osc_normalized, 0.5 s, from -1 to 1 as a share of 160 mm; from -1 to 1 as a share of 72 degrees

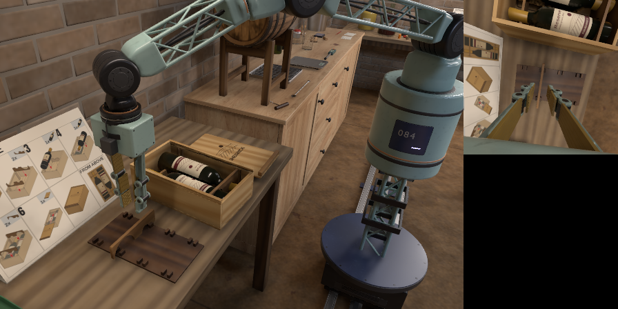R 908 -630 133, 0 0 -100, 1 100 0, 36. Camera 1475 -88 730, -78 -36 -52, -44 90 3

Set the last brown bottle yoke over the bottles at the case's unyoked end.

[-0.002, -0.001, -0.216, 0.000, 0.000, 0.000, 0.59]
